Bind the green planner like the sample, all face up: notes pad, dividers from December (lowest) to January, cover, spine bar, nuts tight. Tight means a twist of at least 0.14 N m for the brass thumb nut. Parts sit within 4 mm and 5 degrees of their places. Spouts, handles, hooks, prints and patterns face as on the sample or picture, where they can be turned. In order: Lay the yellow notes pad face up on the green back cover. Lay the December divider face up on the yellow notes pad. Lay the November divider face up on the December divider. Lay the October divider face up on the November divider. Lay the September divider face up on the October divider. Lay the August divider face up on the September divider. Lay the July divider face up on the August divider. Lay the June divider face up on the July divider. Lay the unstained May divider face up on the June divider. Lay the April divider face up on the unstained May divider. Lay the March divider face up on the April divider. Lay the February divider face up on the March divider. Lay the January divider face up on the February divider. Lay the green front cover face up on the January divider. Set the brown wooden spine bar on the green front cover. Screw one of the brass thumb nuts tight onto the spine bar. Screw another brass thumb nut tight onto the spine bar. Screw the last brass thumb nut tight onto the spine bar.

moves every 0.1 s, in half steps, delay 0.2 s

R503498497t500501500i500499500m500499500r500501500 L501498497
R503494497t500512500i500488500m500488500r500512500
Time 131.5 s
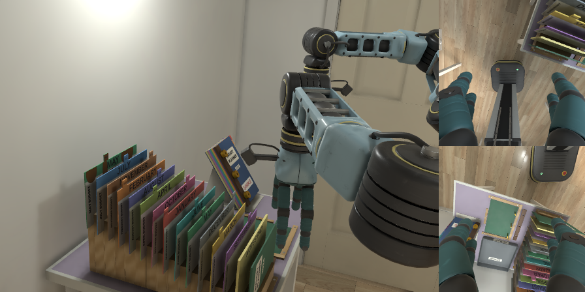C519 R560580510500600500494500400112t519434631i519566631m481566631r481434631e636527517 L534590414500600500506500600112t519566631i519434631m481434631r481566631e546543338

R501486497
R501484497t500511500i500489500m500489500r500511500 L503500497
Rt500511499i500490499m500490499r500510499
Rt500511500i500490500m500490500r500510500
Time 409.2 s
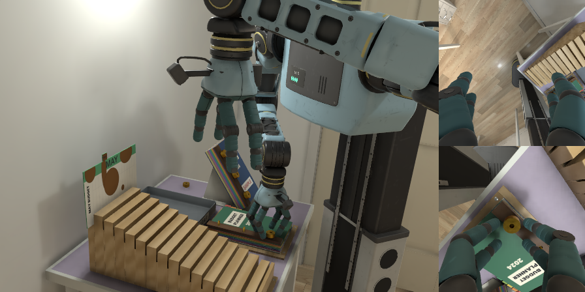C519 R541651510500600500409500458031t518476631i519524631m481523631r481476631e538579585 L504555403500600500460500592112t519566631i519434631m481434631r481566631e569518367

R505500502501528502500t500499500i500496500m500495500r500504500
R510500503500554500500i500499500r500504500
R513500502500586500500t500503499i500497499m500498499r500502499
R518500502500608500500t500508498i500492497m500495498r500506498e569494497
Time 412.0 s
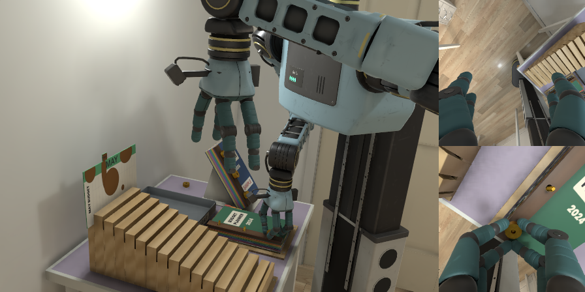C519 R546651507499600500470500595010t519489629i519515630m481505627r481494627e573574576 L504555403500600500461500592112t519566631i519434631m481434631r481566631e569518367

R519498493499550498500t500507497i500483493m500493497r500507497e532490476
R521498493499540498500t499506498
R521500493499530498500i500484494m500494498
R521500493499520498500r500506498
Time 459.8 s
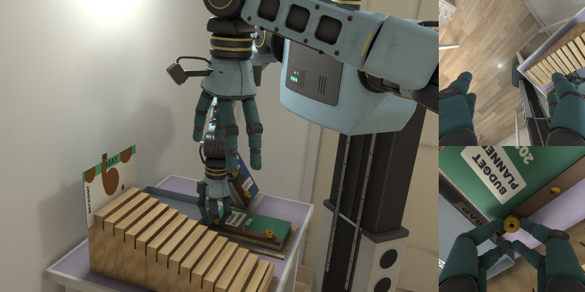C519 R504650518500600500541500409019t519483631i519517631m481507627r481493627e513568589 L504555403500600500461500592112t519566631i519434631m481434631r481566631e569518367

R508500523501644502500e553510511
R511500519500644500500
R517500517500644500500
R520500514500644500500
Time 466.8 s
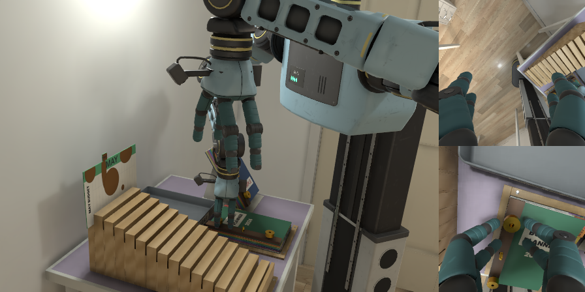C519 R512650520500600500509500600033t519476631i519525631m481524631r481476631e501561587 L504555403500600500461500592112t519566631i519434631m481434631r481566631e569518367

R503500501500506500500t500505500i500495500m500495500r500505500
R501500497500530500500t500505500i500495500m500495500r500505500
R499498492500558500500t500501499i500497499m500498499r500502499
R495500487500594500500t500504498i500493497m500494497r500506497
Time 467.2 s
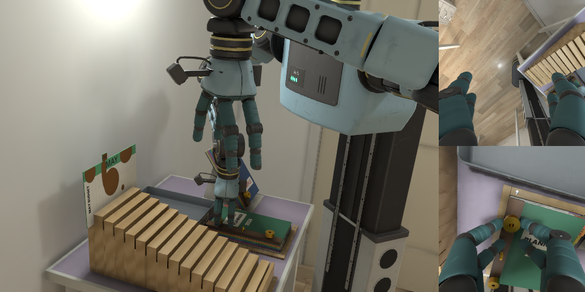C519 R512650520500600500511500599021t519482631i519519631m481518631r481482631e501561587 L504555403500600500461500592112t519566631i519434631m481434631r481566631e569518367

R490500484500622500500t500508497i500489496m500490496r500510496
R488500485500638500500i500488495m500490496
R485498488500644500500t500508498i500487496r500507498
R482498491500646500500m500496499r500504499
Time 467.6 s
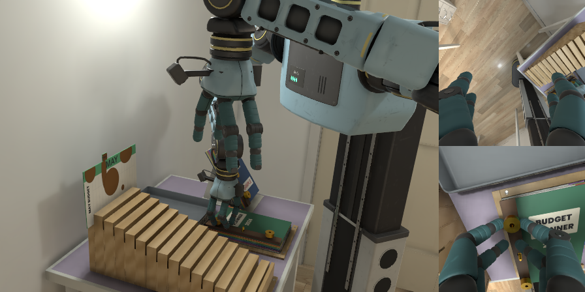C519 R511650517500600500563500578019t518482631i519518631m481510628r481489628e503563586 L504555403500600500461500592112t519566631i519434631m481434631r481566631e569518367

R480498496500648500500t500508497
R479500501500648500500
R480500505501646502500
R482500510501646502500
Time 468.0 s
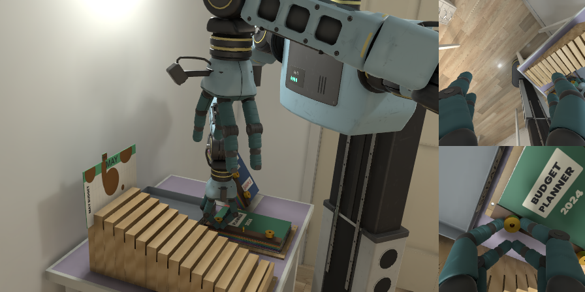C519 R508650516500600500600500502019t518483631i519518631m481507627r481493628e506566587 L504555403500600500461500592112t519566631i519434631m481434631r481566631e569518367

R484498514501646502500
R487498517500646500500
R492500520500646500500
R495500521500646500500
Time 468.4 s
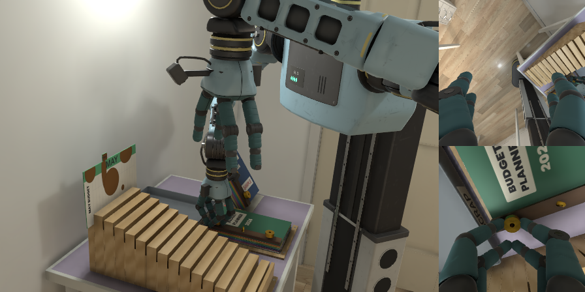C519 R504650517500600500566500425019t518483630i519518631m481507627r481493628e511568588 L504555403500600500461500592112t519566631i519434631m481434631r481566631e569518367

R499498522501646502500
R505498521501646502500e550508515
R509498520501646502500
R513500519498646501500
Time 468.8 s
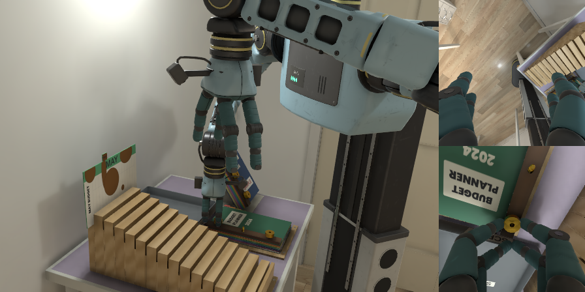C519 R503650521500600500485500401019t518483630i519518631m481507627r481493628e517568591 L504555403500600500461500592112t519566631i519434631m481434631r481566631e569518367

R516500516500646500500
R521500512500646500500
R522498509500646500500
R522498503501646502500
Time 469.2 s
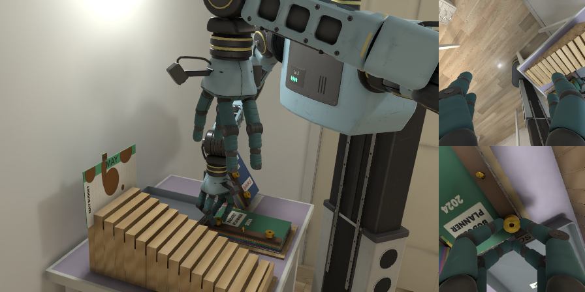C519 R505650524500600500415500448019t518482630i519517631m481507627r481493628e527570593 L504555403500600500460500592112t519566631i519434631m481434631r481566631e569518367

R523500498501646502500
R523500494500646500500
R520500491500646500500
R516500486500646500500
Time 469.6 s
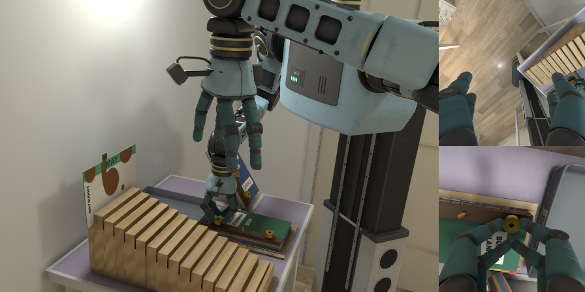C519 R509650524500600500405500532019t518482630i519517631m481507627r481493628e541574590 L504555403500600500461500592112t519566631i519434631m481434631r481566631e569518367

R513498483500646500500
R510498480501646502500e599520402
R505500479501646502500e588516393
R501500478500646500500e576510385
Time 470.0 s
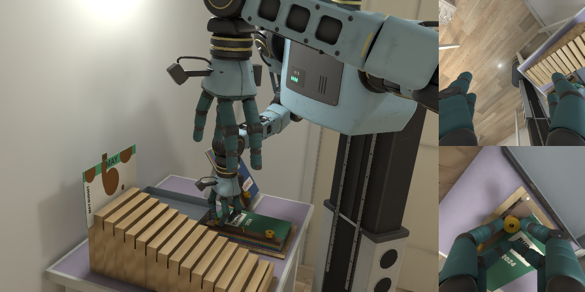C519 R512650522500600499464501593019t518482630i519517631m481507627r481493628e560579579 L504555403500600500461500592112t519566631i519434631m481434631r481566631e569518367

R497500480500642500500e566504380
R494498483500626500500e550498387
R494498487500604500500e531498417
R495500493501566502500e512500456
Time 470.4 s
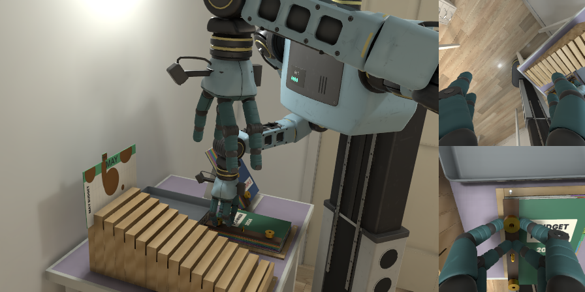C519 R511650518500600500547500588019t518482630i519517631m481507627r481493628e575581560 L504555403500600500460500592112t519566631i519434631m481434631r481566631e568518367

Rt500508498i499487495
hold
R501498502500500500500
hold
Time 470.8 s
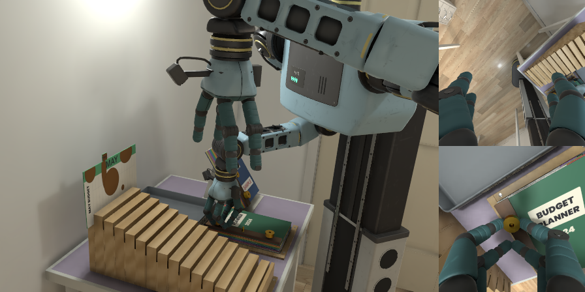C519 R510650517500600500577500564019t518482631i519517631m481507627r481493628e578581549 L504555403500600500461500592112t519566631i519434631m481434631r481566631e569518367

hold
Rt500506498i499491496
R503500501500496500500t500502500i500497499m500499500r500501500
R506500504500472500500t500499500i500501500m500501500r500499500e504496501
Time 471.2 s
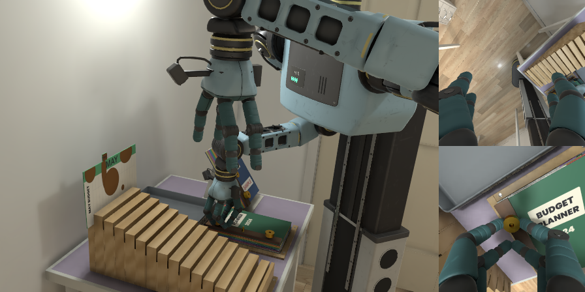C519 R510650517500600500577500564019t518482631i519517631m481507627r481493628e578581549 L504555403500600500460500592112t519566631i519434631m481434631r481566631e569518367

R507500508500440500500t500497500i500503500m500503500r500497500
R509500514500402500500t500495500i500505500m500505500r500495500
R508500518500376500500t500493500i500507500m500513502r500488502
R506500523500362500500t500496500i500504500m500513503r500487503e440498618
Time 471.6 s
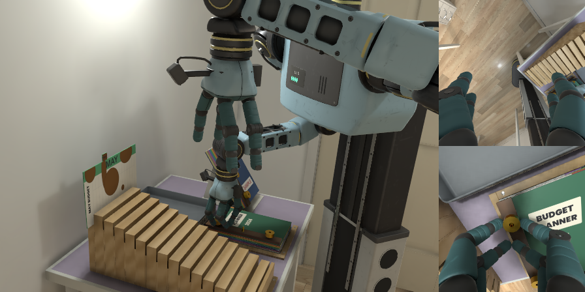C519 R511650517500600500561500579023t518480631i519519631m481508628r481491628e578581550 L504555403500600500461500592112t519566631i519434631m481434631r481566631e569518367

R502500525500356500500m500511503e424492622
R498498524499354498500m500507502r500493502e411486616
R493498523499354498500e403482604
R490498520499354498500e396478591
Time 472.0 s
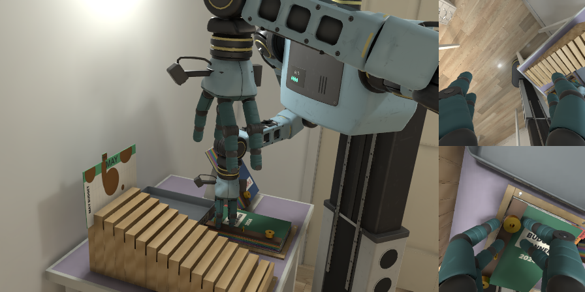C519 R512650521499600501484499599033t518475631i519524631m481521630r481479630e570581568 L504555403500600500461500592112t519566631i519434631m481434631r481566631e569518367

R487500517499354498500e392474578
R481500513500354500500m500501500r500499500e389470564
R480500509500356500500
R479500505499356498500
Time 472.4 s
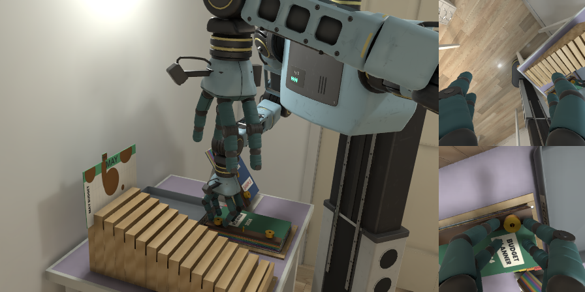C519 R510650524499600501414499551033t518475631i519524631m481524631r481476631e552577585 L504555403500600500461500592112t519566631i519434631m481434631r481566631e569518367

R479500501499354498500
R479498495499354498500
R482498489500354500500
R485498486500354500500
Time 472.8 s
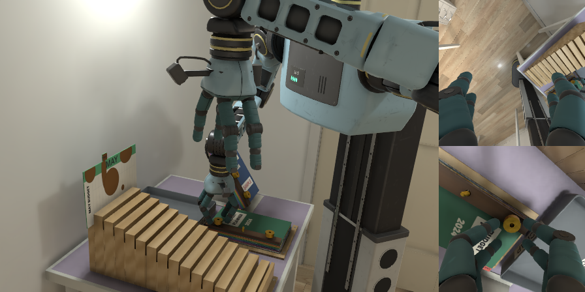C519 R506650524500600500406500467033t518475631i519524631m481524631r481476631e534572592 L504555403500600500461500592112t519566631i519434631m481434631r481566631e569518367

R490500482500354500500
R493500481500354500500
R499498479502354499500
R502498480502354499500
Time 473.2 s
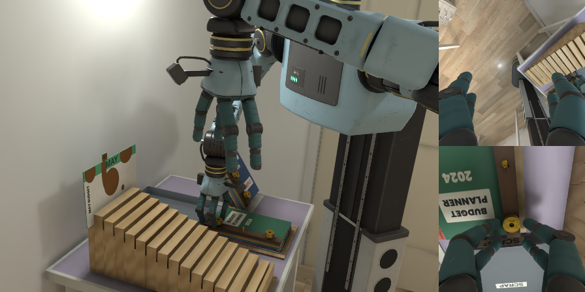C519 R503650522499600500464500407033t518475631i519524631m481524631r481476631e522569592 L504555403500600500461500592112t519566631i519434631m481434631r481566631e569518367

R507498478502354499500
R511500482499354498500
R516500484499354498500
R519500489500356500500
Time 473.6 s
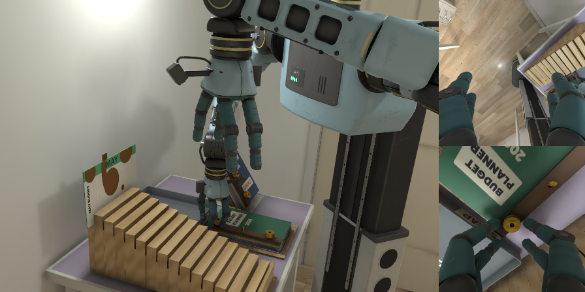C519 R504650518499600501549501413033t518475631i519524631m481524631r481476631e514569589 L504555403500600500461500592112t519566631i519434631m481434631r481566631e569518367

R523500492500356500500
R522498497500354500500
R522498501500354500500
R523498505500354500500
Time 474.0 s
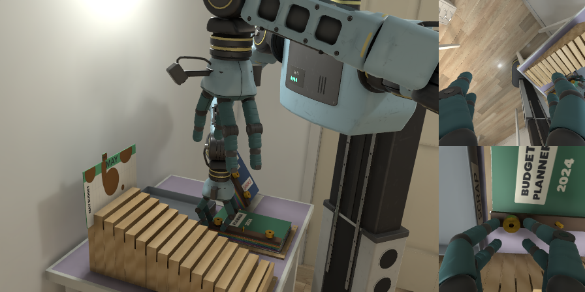C519 R507650516500600500598500481033t518475631i519524631m481524631r481476631e509567587 L504555403500600500461500592112t519566631i519434631m481434631r481566631e569518367

R522500509500354500500
R520500514500354500500
R515500518502358499500
R510500518500374500500
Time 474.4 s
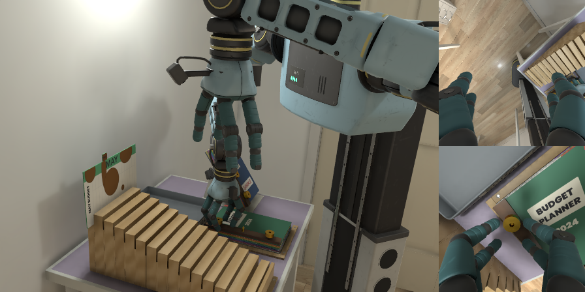C519 R510650517500600500578500563033t518475631i519524631m481524631r481476631e504565586 L504555403500600500461500592112t519566631i519434631m481434631r481566631e569518367

R507498514500396500500
R506498511500434500500
hold
R503500503
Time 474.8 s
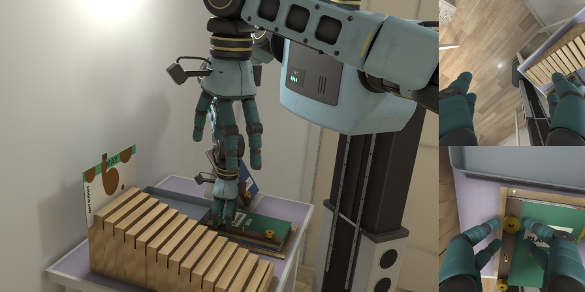C519 R512650519500600500517500599033t518475631i519524631m481524631r481476631e501561587 L504555403500600500461500592112t519566631i519434631m481434631r481566631e569518367

hold
R500500500500500500500
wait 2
Rt500505500i500495500m500495500r500505500
R503500501500502500500
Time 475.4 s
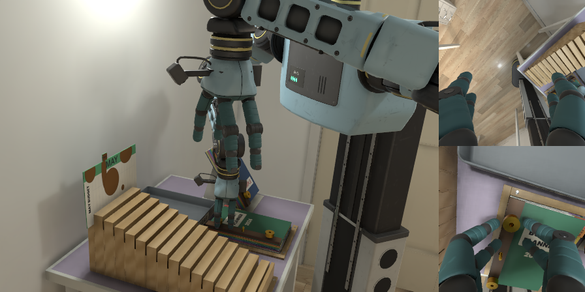C519 R512650520500600500509500600033t518475631i519524631m481524631r481476631e501561587 L504555403500600500461500592112t519566631i519434631m481434631r481566631e569518367

Rt500505500i500495500m500495500r500505500
R502500499500508500500t500505500i500495500m500495500r500505500
R501500496500530500500t500505500i500495500m500495500r500505500
R499500492500558500500t500502499i500496499m500497499r500504499
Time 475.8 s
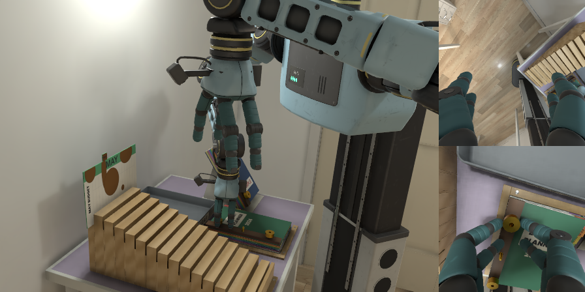C519 R512650520500600500510500600023t518480631i519519631m481519631r481480631e501561587 L504555403500600500461500592112t519566631i519434631m481434631r481566631e569518367

R496500489500594500500t500504498i500492497m500493497r500507497
R493500486500622500500t500508496i500487494m500490495r500511495
R488498485500638500500t500508497i500488495m500491496
R485498486500644500500t500509498i500487496m500493498
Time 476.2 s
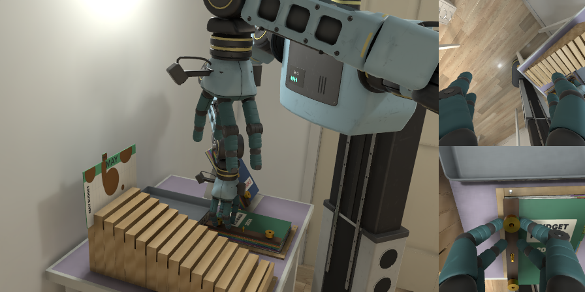C519 R511650518500600500546500589020t518482631i519518631m481514629r481487630e502562587 L504555403500600500461500592112t519566631i519434631m481434631r481566631e569518367

R482498491501646502500t500509498
R480498496501646502500m500498500r500502500
R479500501501646502500i500487495
R480500505498646501500
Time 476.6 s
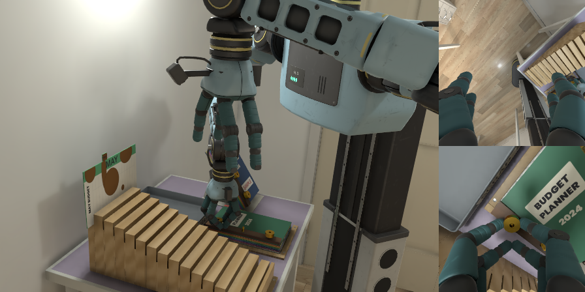C519 R509650516500600500597500524019t518482631i519517631m481507627r481493627e505566586 L504555403500600500461500592112t519566631i519434631m481434631r481566631e569518367

R482500510498646501500
R484498514500646500500
R487498517500646500500
R490500520500646500500
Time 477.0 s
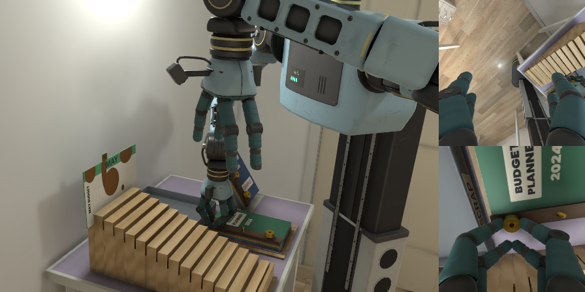C519 R505650517500600500581500441019t518483631i519517631m481507627r481493628e510568588 L504555403500600500461500592112t519566631i519434631m481434631r481566631e569518367

R495500521501646502500
R500500523500646500500t501507498i500488496m500499500r500501500
R505498521500646500500
R509498520500646500500e541502513
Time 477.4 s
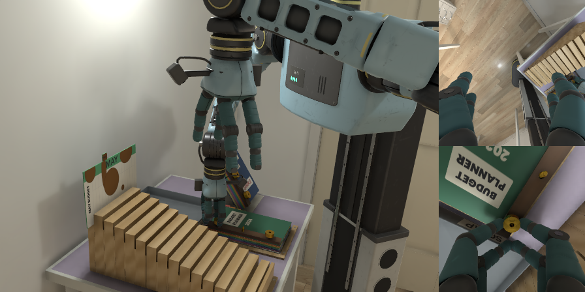C519 R503651520500600500507500400019t518483631i519517631m481507627r481493628e515568590 L504555403500600500461500592112t519566631i519434631m481434631r481566631e569518367

R515500518500646500500e546506510
R518500515501648502500m500500499
R521500512501648502500i500489496r500500499
R523498507500646500500t500506498
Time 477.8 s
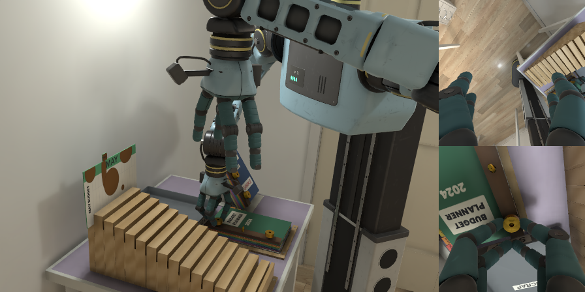C519 R504651523500600500428500431019t519482631i519517631m481507628r481493628e522569592 L504555403500600500461500592112t519566631i519434631m481434631r481566631e569518367

R524500502500646500500
R523500498500646500500t500508497i500488496m500498500r500501500
R523500492501646502500i500487495r500502499
R521498488501646502500
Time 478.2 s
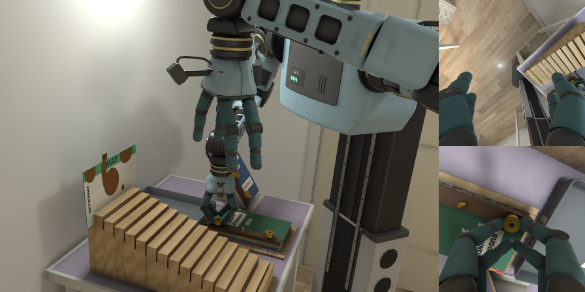C519 R508651524500600500401500511019t519482631i519517631m481508627r481493627e534572592 L504555403500600500460500592112t519566631i519434631m481434631r481566631e569518367

R518498485501646502500m500498499e605532438
R513500483500646500500e603528426
R508500480500646500500e598526411
R505500479500646500500e594520399
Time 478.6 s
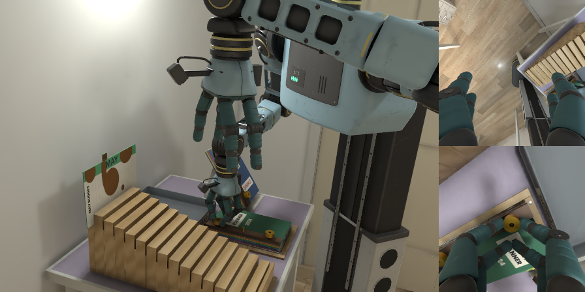C519 R511651523500600500444500583019t519482631i519517631m481507628r481493627e552577585 L504555403500600500460500592112t519566631i519434631m481434631r481566631e569518367

R499498479501646502500e586516388
R495498479501642502500e590506357
R492500484501626502500e576498353
R494500487500604500500e544496396
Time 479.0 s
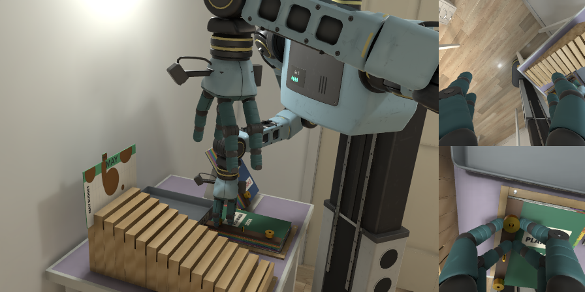C519 R512651519500600500528500596019t519482631i519517631m481507627r481493627e569581568 L504555403500600500460500592112t519566631i519434631m481434631r481566631e568518367

R495500493500566500500e517498452
hold
hold
R503498501
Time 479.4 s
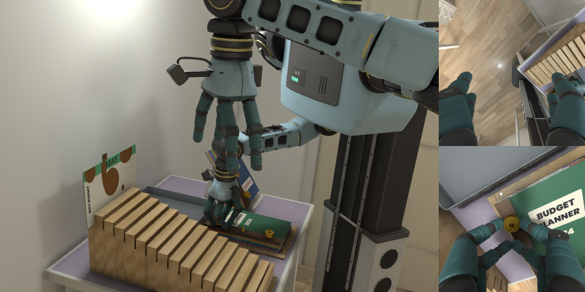C519 R510651517500600500576500565019t519482631i519517631m481507627r481493627e578581549 L504555403500600500461500592112t519566631i519434631m481434631r481566631e569518367

hold
Rt500506498i500490497
Rt500502499i500497499m500499500r500501500
R503500501500498500500t500499500i500501500m500501500r500499500
R504500505500474500500t500497500i500503500m500503500r500497500e503498497
R507500508500446500500t500495500i500505500m500505500r500495500
